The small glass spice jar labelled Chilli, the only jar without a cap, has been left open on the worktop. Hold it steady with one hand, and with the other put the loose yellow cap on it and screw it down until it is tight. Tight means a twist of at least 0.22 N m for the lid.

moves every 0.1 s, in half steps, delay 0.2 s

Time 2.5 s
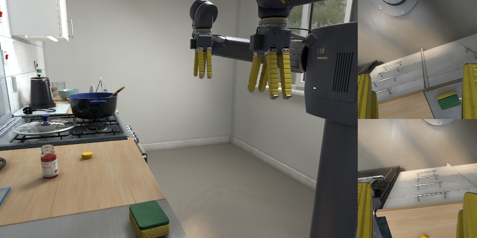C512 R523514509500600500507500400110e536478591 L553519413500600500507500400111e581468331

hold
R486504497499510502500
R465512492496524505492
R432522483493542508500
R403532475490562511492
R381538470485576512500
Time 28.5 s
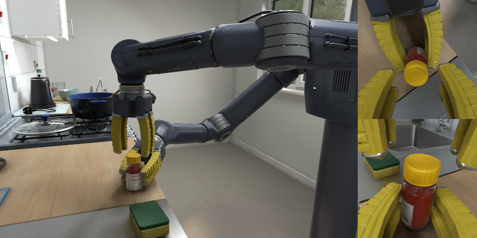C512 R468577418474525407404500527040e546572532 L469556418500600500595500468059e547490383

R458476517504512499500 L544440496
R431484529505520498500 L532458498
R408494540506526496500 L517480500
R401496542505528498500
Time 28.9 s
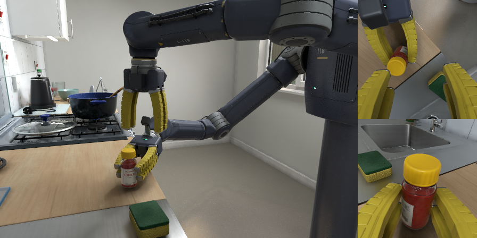C512 R460573421467528410406500534040e542568532 L477541418499600500595501468071e551477373

R400498544504530499500
R401500542504532499500
R401500542502532501500
R401500542499532502500
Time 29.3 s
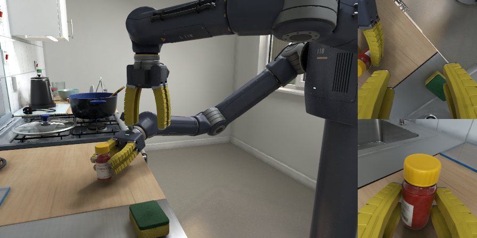C512 R442573429452531418413501550040e539564531 L478540418499600500595501468071e551476372

R407502542497530503500
R415500538497528503500
R426500532497524503500
R434502526497520503500
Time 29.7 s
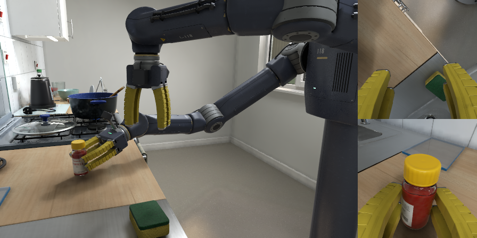C512 R422573437436529429426501567040e535559524 L478540418500600500595500468071e551476372

R450510521499516504500
R463516515499512504500
R478520509499508504500
R490518505
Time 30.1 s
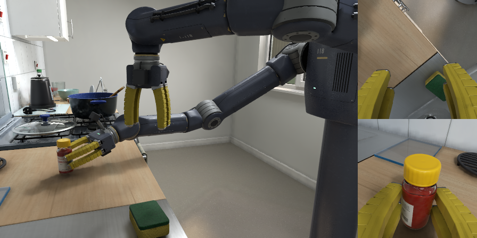C512 R409575443427526437435500576040e531553516 L478540418500600500595500468071e551476372

R497512501500502500500
hold
hold
hold
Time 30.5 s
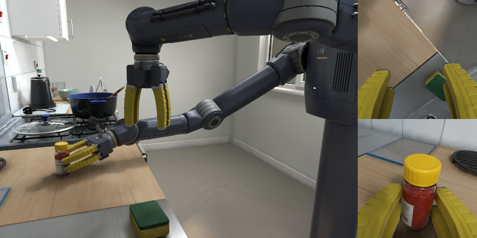C512 R408577443425525439437500578040e531553514 L478540418500600500595500468071e551476372

R500502500500500500530
hold
hold
hold
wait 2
